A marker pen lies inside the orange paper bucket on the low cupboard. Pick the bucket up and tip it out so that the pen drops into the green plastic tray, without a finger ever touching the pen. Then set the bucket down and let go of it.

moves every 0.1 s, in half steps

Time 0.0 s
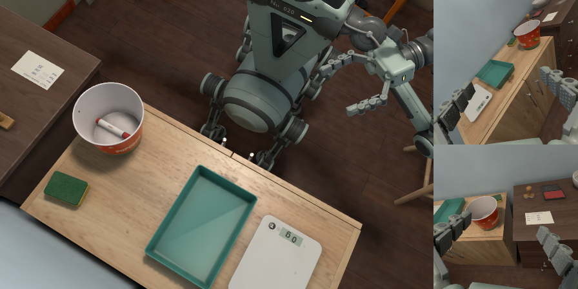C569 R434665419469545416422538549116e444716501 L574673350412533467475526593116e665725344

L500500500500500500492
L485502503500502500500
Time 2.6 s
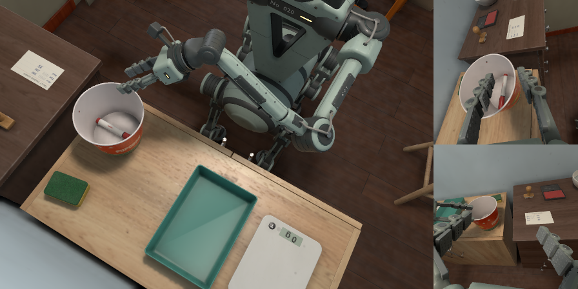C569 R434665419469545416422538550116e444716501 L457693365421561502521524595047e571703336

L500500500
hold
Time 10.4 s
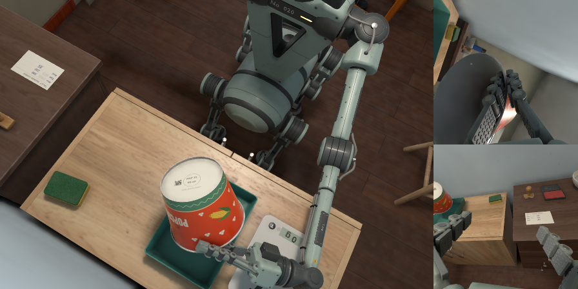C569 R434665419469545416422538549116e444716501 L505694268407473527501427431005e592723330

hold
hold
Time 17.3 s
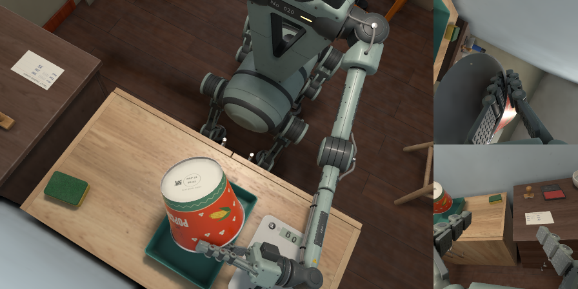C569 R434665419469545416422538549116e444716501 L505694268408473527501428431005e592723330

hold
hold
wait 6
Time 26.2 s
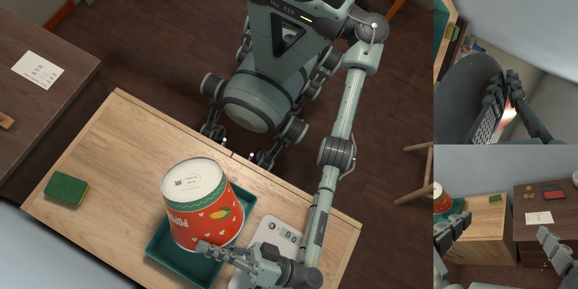C569 R434665419469545416422538549116e444716501 L505694268408473527501428431005e592723330

hold
hold
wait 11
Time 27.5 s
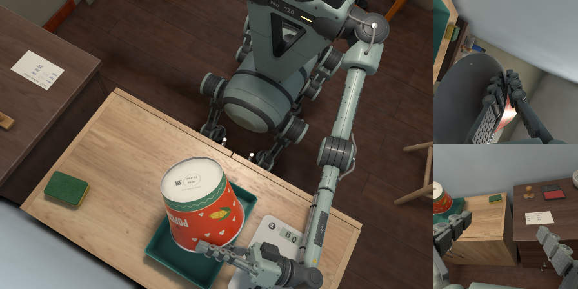C569 R434665419469545416422538549116e444716501 L505694268408473527501428431005e592723330

hold
hold
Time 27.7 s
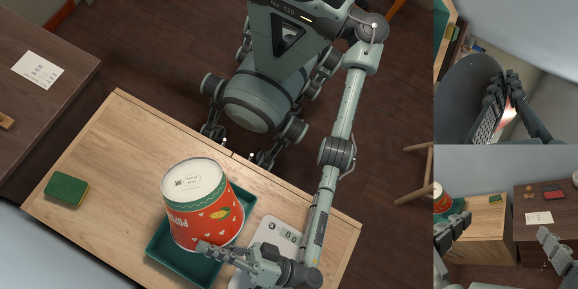C569 R434665419469545416422538549116e444716501 L505694268408473527501428431005e592723330

hold
hold
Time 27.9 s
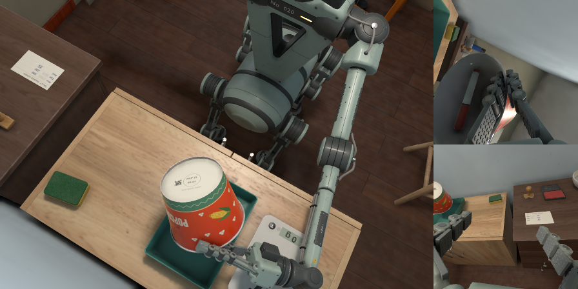C569 R434665419469545416422538549116e444716501 L505694268408473527501428431005e592723330

hold
hold
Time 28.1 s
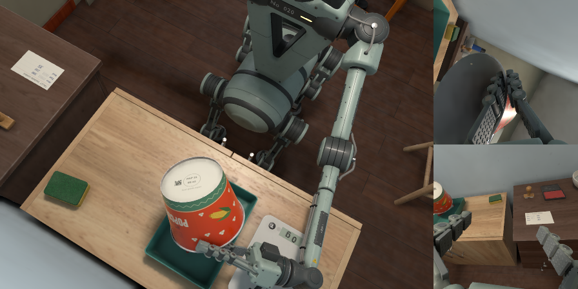C569 R434665419469545416422538549116e444716501 L505694268408473527501428431005e592723330

hold
hold
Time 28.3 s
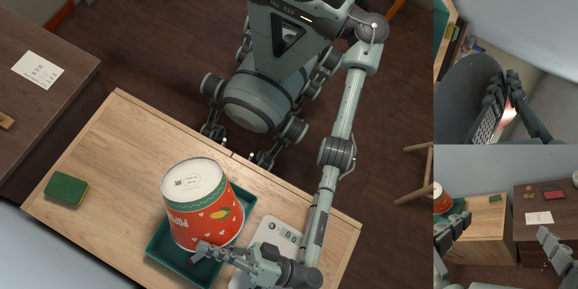C569 R434665419469545416422538549116e444716501 L505694268408473527501428431005e592723330

hold
hold
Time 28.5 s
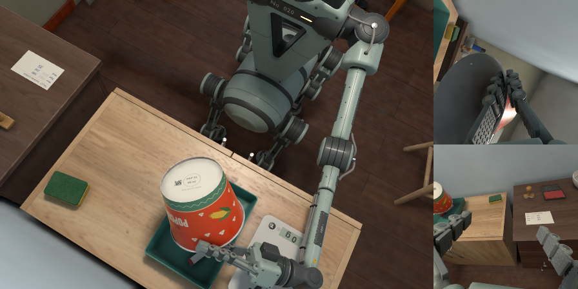C569 R434665419469545416422538549116e444716501 L505694268408473527501428431005e592723330

L496502507491500498500
L493502515481498497500
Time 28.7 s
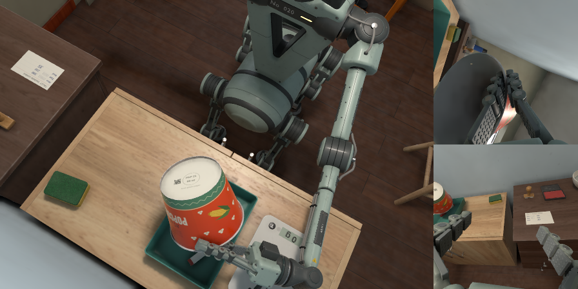C569 R434665419469545416422538549116e444716501 L504694269407475528501424434005e592723330

L489490525471496496500
L488480532467496495500
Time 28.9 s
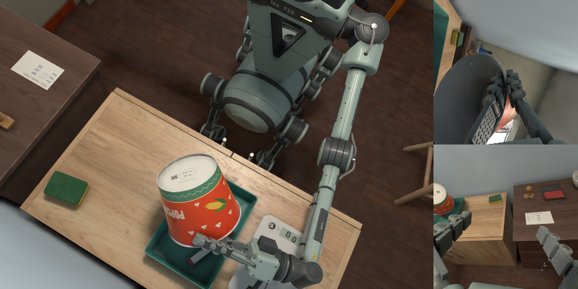C569 R434665419469545416422538549116e444716501 L503692272406480529501417444005e592725331

L489472538464498496500
L487470542463500494500e502502501
